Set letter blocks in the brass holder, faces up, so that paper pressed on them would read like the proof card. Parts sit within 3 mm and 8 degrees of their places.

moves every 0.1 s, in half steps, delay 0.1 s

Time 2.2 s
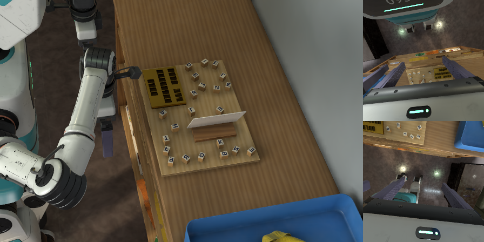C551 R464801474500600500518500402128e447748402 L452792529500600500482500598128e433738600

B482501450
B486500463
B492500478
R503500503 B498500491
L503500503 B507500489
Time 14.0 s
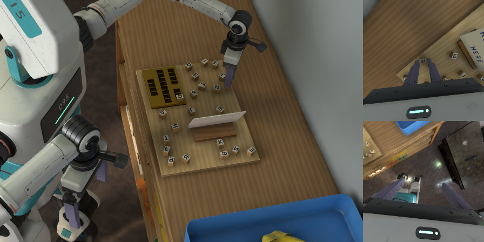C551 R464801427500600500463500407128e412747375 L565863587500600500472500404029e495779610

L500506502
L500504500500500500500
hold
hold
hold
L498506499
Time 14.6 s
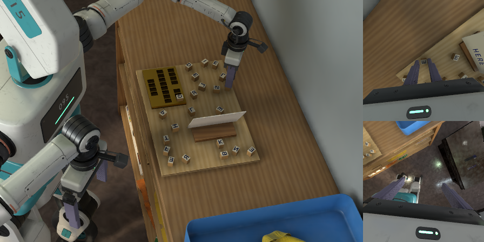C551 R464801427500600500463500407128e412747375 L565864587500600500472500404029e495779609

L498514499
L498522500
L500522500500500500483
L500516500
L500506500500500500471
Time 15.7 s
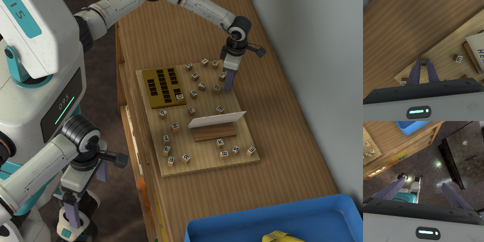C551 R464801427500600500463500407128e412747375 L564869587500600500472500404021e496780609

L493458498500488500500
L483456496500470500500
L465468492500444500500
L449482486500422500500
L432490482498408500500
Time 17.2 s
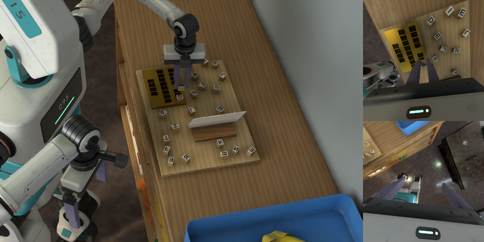C551 R464801427500600500463500407128e412748375 L521860575500600500598500518021e467791627

L498506499500494500500
L500506500
hold
L500500500
hold
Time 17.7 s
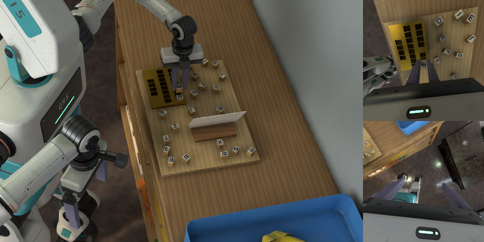C551 R464801427500600500463500407128e412747375 L521861575500600500597500523021e466791627

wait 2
L500510500
L500520500
L500522500
L502518500
L500514500
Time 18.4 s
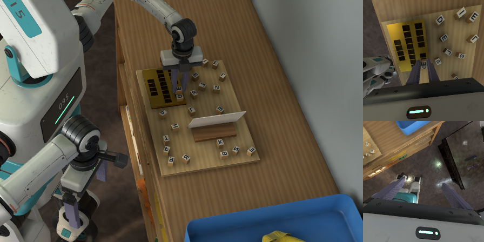C551 R464801427500600500463500407128e412747375 L521864575500600500597500523021e467790627

L500512500
L500510500
L500510500
hold
L500502500
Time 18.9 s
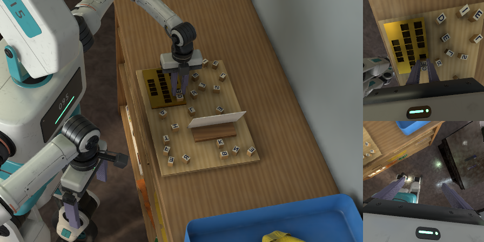C551 R464801427500600500463500407128e412747375 L521868575500600500597500523021e467790627

hold
hold
L500500500500500500510
L500500500500500500505
hold
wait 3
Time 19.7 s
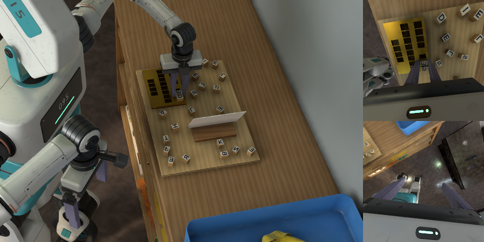C551 R464801427500600500463500407128e412747375 L521868575500600500597500523026e467790627

L500500500500500500503
hold
L500492500
L500476500
L503472497500508500500
L506482490500520500500
L514490480500540500500
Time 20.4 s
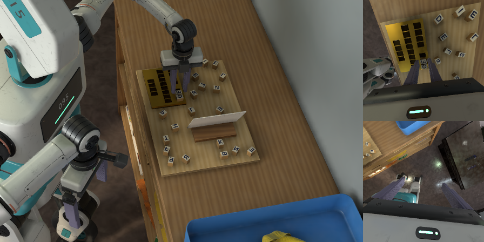C551 R464801427500600500463500407128e412747375 L521863574500600500599500516029e468790627

L521492468500566500500
L528494456500586500500
L534498448500596500500
L534502448500598500500
L531504457500594500500
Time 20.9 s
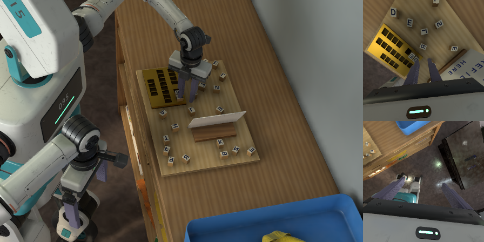C551 R464801427500600500463500407128e412747375 L529862562500600501580501441029e482783620

L521504468498576500500e535482475
L514504480498550499500
L508504490500528498500
L501506498
L500506500
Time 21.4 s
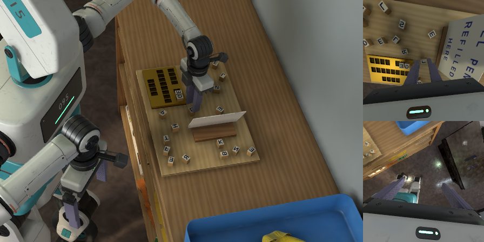C551 R464801427500600500463500407128e412747375 L533863557500600500548500412029e488780616

hold
hold
hold
L500506498
L500516498
L500522498
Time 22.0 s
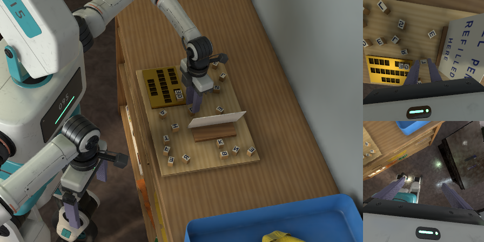C551 R464801427500600500463500407128e412747375 L532864557500600500549500413029e488781616

L500522500500500500483
L500516500
L500506500500500500471
L500502500
hold
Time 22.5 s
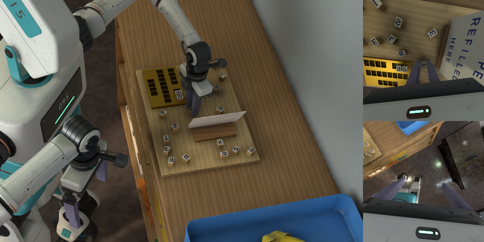C551 R464801427500600500463500407128e412747375 L532869557500600500548500413021e489781615

hold
L500498500
L500486500
L500470502500498500500
L496458507500488500500
L490454517500472500500
L482468533500446500500
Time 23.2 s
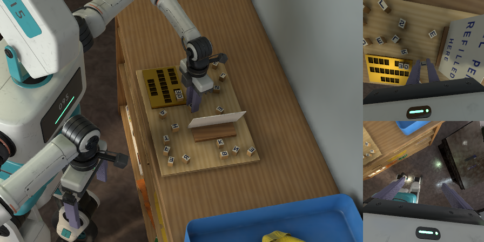C551 R464801427500600500463500407128e412747375 L532862558500600500554500416021e486781618

L473484548500422500500
L464496563500408502500
L462500569500404502500
L466504562500406500500e430536526
L473506548500414500500e446532516
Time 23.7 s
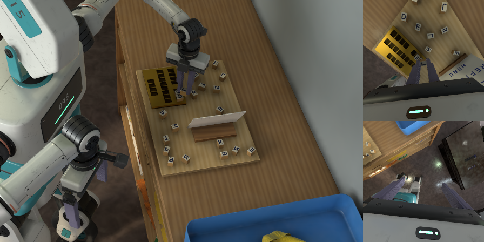C551 R464801427500600500463500407128e412748375 L523858574500600499598500480021e467790627

L481506532500436502500e467520508
L488506519502460501500e481512505
L494508510502480501500e494504501
L500506502
L502504500
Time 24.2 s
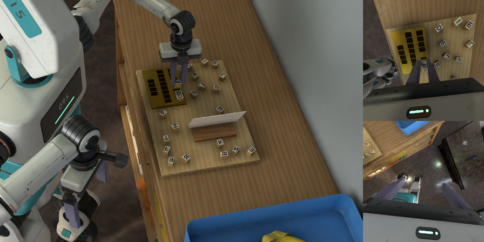C551 R464801427500600500463500407128e412747375 L520860580500600500597500524021e462793628

hold
hold
hold
L500510500
L500520500
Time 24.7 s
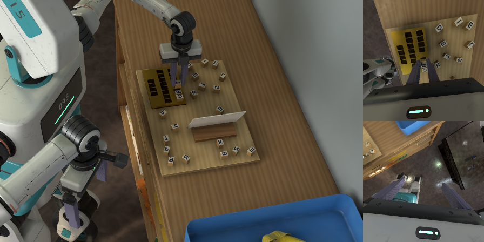C551 R464801427500600500463500407128e412747375 L520861580500600500597500523021e462793628

L500520500
L500518500
L500516500
L500512500
L500510500
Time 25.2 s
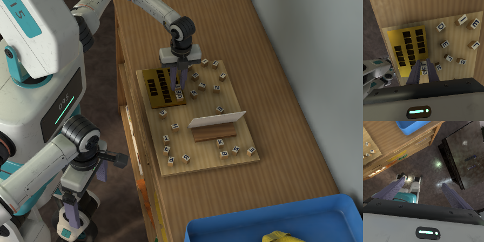C551 R464801427500600500463500407128e412747375 L520866580500600500597500523021e463792628

L500510500
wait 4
L500500500500500500510
L500502500500500500505
hold
hold
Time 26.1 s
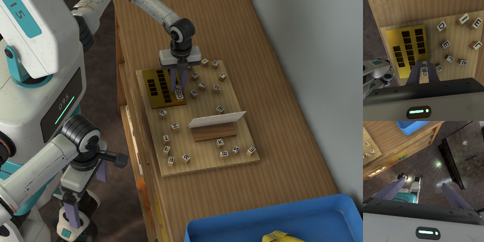C551 R464801427500600500463500407128e412747375 L520868580500600500597500523024e463792628

hold
hold
L500496500500500500503
L500484500
L500472498500502500500
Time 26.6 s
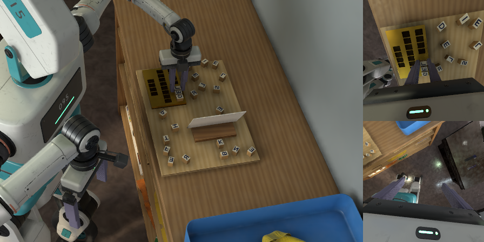C551 R464801427500600500463500407128e412747375 L520867580500600500597500523026e463792628

L499476496500512500500
L497488495500524500500
L495494489500544500500
L493496481500566500500
L489494474500580500500
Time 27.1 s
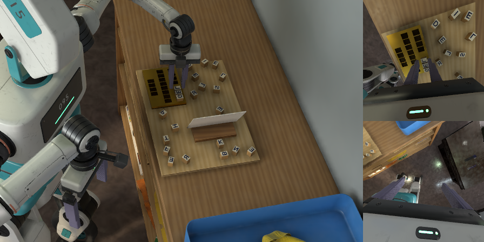C551 R464801427500600500463500407128e412747375 L519863578500600500600500497029e463791628

L488494468500588500500e510500498
L484496461500590500500
L482496455500590500500
L480498452500592502500
L482500451498592500500
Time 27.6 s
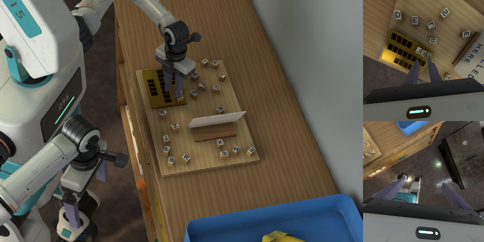C551 R464801427500600500463500407128e412747375 L514861568500600501564500423029e470789626

L480502453498592500500
L482504459500590500500
L487504464500590500500
L489504472498590500500
L490504478498584500500
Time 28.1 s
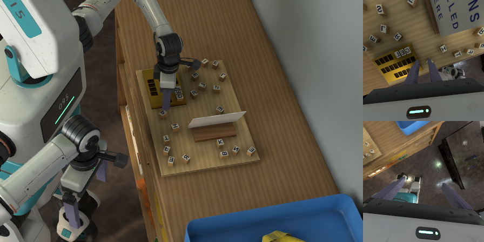C551 R464801427500600500463500407128e412747375 L510862556500600501481501402029e477786623

L494504483500574500500
L497502488500554500500
L498502492500532500500
L497504497500514500500
L498506500
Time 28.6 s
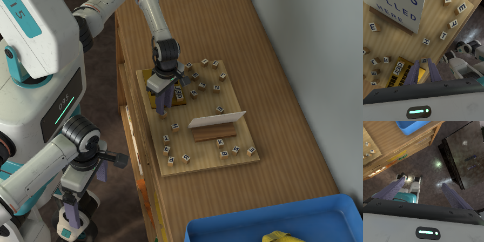C551 R464801427500600500464500407128e412747375 L508863552500600500435500424029e480785621

L500506500
hold
hold
hold
L498506500
L498514500500502500500
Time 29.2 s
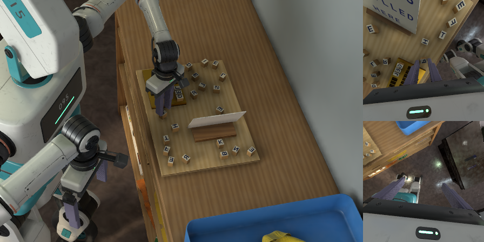C551 R464801427500600500463500407128e412747375 L508864552500600500435500424029e480785621

L498522500
L500522500500500500483
L500516498
L500508500500500500471
hold
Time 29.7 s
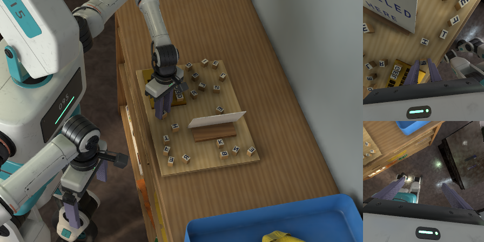C551 R464801427500600500463500407128e412747375 L508869552500600500434500425028e481786621

hold
hold
L502498500
L500484500
L500468500
L501460504500490500500
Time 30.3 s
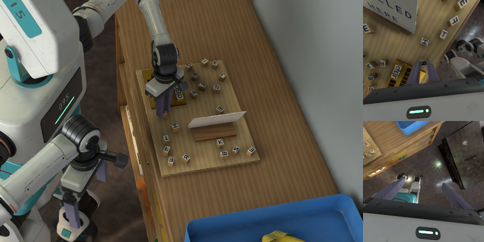C551 R464801427500600500463500407128e412747375 L508865552500600500434500425021e480785621

L502458508500476500500
L502472516500454502500
L506488525500434502500
L509494535500420500500
L511494543500412500500
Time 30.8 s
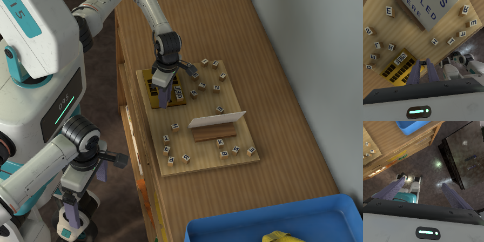C551 R464801427500600500463500407128e412747375 L509859558500600500478500402021e474787624

L513494552500410500500
L515494558502410500500
L516498564502408500500e452520514
L516500564500408500500e455522511
L515502560500408500500e461514510
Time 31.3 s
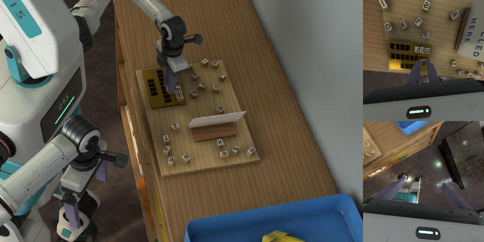C551 R464801427500600500464500407128e412747375 L514858574500600499561499421021e461791629

L514506556502410500500e472510505
L512506548502410500500e478508503
L512506538502410500500e486510501
L508506531500416500500
L506504523500426500500
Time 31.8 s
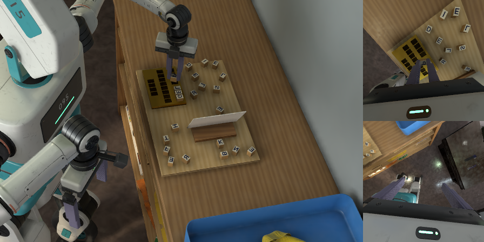C551 R464801427500600500463500407128e412747375 L517859587500600500600500494021e455794630

L504504516500448500500
L502502510500468500500
L501504506500484500500
L500506502
hold
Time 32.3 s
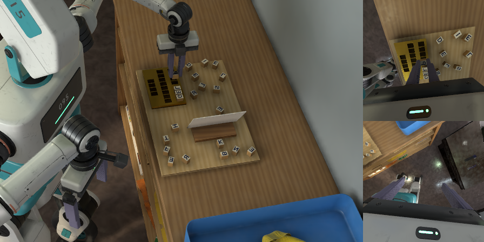C551 R464801427500600500463500407128e412747375 L517860589500600500597500523021e454793630

hold
hold
L501512498
L501522498
L500522500
L498518500
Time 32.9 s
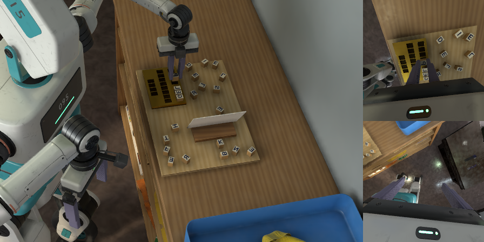C551 R464801427500600500463500407128e412747375 L518864589500600500597500523021e455793630

L500514500
L500512500
L500512500
L500510500
L500506500
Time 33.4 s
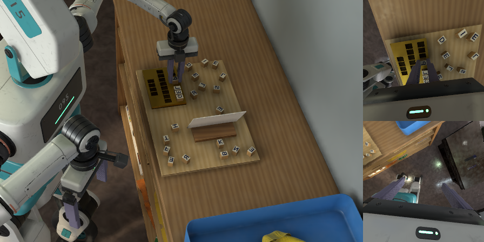C551 R464801427500600500463500407128e412747375 L518867589500600500597500523021e455793630

hold
hold
hold
L500500500500500500510
L500500500500500500505
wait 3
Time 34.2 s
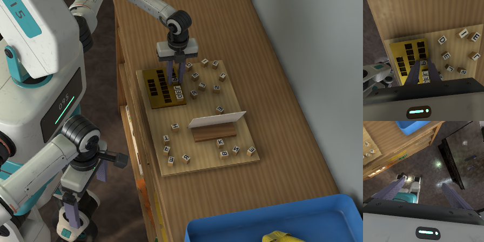C551 R464801427500600500463500407128e412747375 L518868589500600500597500523029e455793630

hold
L500500500500500500503
hold
L500492500
L500476500
L505470495500502500500
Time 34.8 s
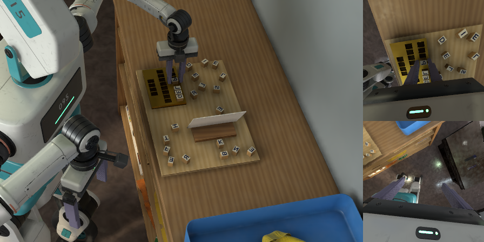C551 R464801427500600500463500407128e412747375 L518865589500600500597500523029e454793630

L514478488500508500500
L531486476500518500500
L550488461500530502500
L569488446500542500500
L585490435500554500500
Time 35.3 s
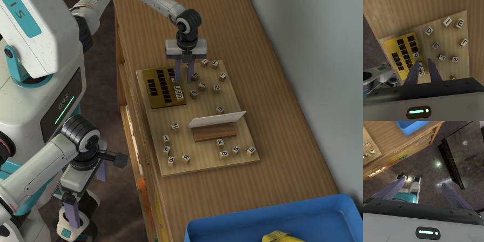C551 R464801427500600500463500407128e412747375 L528861580500600500600500500029e469788626

L590496430500560500500
L591504428500562498500e600464438
L583508436500558498500
L569508448500548498500
L548512461500534498500
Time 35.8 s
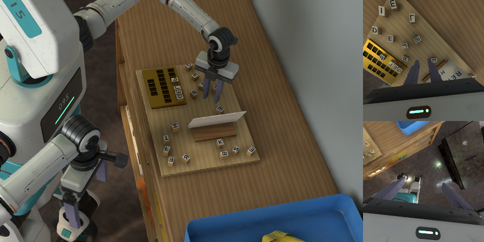C551 R464801427500600500464500407128e412747375 L551862562499600500586501448029e495780610

L531508476500522498500
L518506489500512498500
L507506496
L500506500
hold
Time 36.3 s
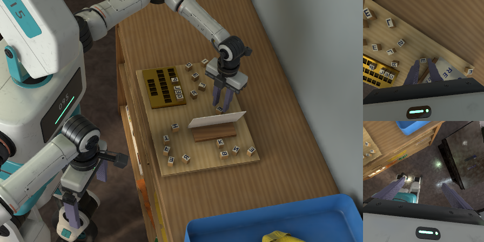C551 R464801427500600500464500407128e412747375 L556863558500600500579500439029e499780605

hold
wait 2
L500508500
L500516498
L500522498
L500522500500502500483
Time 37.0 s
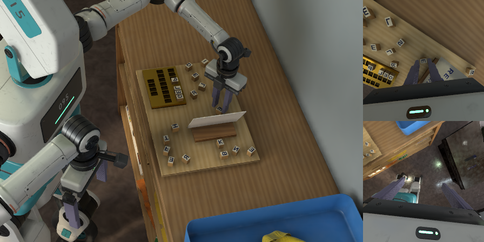C551 R464801427500600500463500407128e412747375 L555866558500600500579500439029e500781605

L500516502
L500508500500500500471
hold
hold
hold
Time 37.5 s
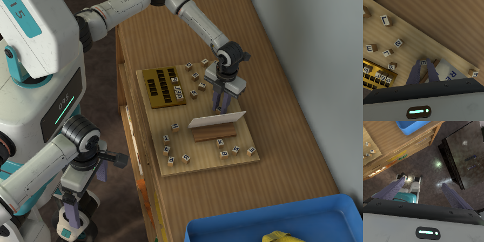C551 R464801427500600500463500407128e412747375 L555869558500600500579500439021e500781605

L500496500
L500484500
L500470500500502500500
L495458505500510500500
L486456512500524500500
L475468523500548500500
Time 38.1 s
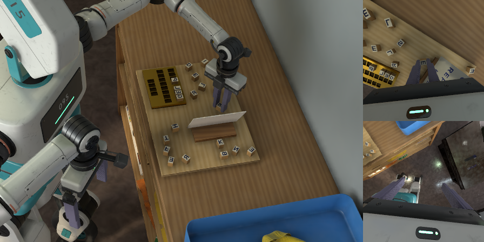C551 R464801427500600500463500407128e412747375 L555862559500600500575500434021e497780608

L465484534500570500500
L452490545500584502500
L439490554500590502500
L433492560500594500500
L431496563500594500500
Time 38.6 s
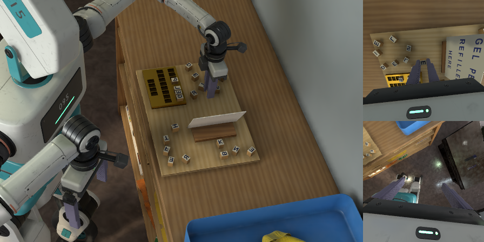C551 R464801427500600500464500407128e412747375 L542857571500600500512500401021e481784620

L431502563500594502500
L431506563500596502500e415532532
L436508557500596502500e418538525
L444508549502594501500
L454510540502588501500
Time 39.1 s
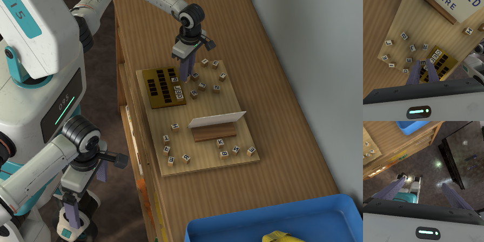C551 R464801427500600500464500407128e412747375 L524858588501600499429500429021e458793629

L465510534500578502500
L477506522500556500500
L486504512500534500500
L493504506500516502500
L499506502500506502500
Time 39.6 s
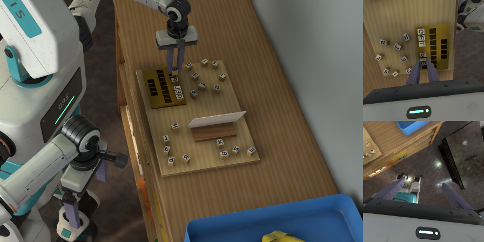C551 R464801427500600500463500407128e412747375 L516860594500600500403500476021e450794630

hold
hold
hold
L500512498e496508501
L500522498
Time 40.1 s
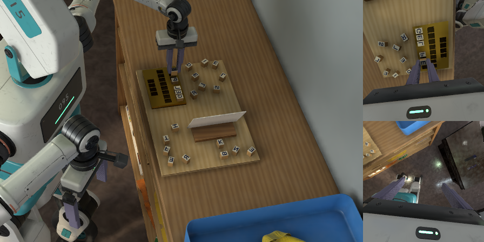C551 R464801427500600500463500407128e412748375 L516862594500600500403500477021e450795630

L502522500
L502518500
L500516500500500498500
L500512500
L498510500
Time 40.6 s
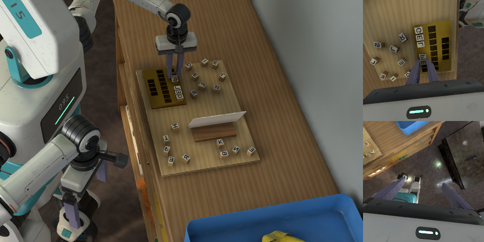C551 R464801427500600500463500407128e412748375 L516866594500600500403500477021e450795630

L500510500
hold
L500502500
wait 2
L500500500500500500510
L500500500500500500505
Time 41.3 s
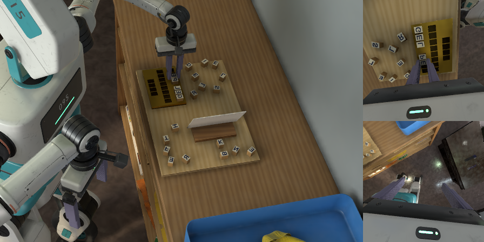C551 R464801427500600500463500407128e412748375 L516868594500600500403500477021e450795630

hold
hold
hold
L500500500500500500503
L500492500
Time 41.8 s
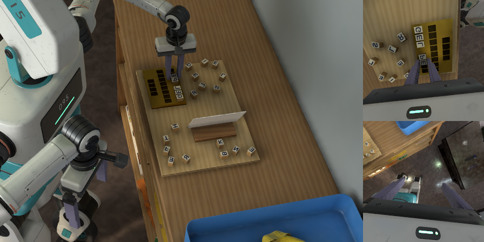C551 R464801427500600500463500407128e412748375 L516868594500600500403500477026e450795630

L500476500
L501470498
L504476493
L511478485500498502500
L520472472500494502500
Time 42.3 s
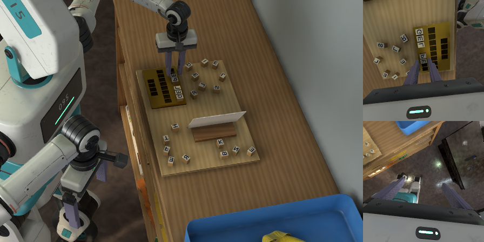C551 R464801427500600500463500407128e412748375 L517861593500600500403500477029e452794630

L532462455500492500500
L544448435500490500500
L552438421500486500500
L561436413500482500500
L562440410500478500500
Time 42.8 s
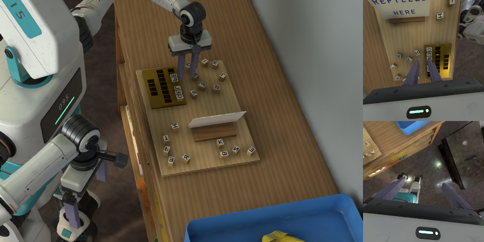C551 R464801427500600500463500407128e412748375 L530847574500600500406500465029e474786624

L563444408500476500500e595446443
L563450406500474498500e589442434
L564454403500470498500
L566464401498468500500
L569472398498466499500
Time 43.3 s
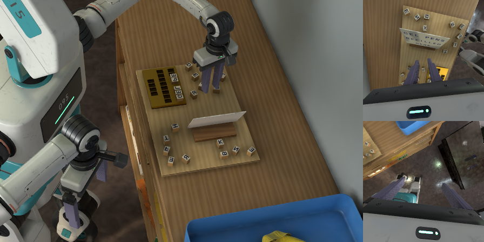C551 R464801427500600500463500407128e412747375 L548833548499600500419499441029e499772604

L569484398500468498500
L568500400500470498500
L560524411500472498500
L550546430500474498500
L537570451500478498500e523520445
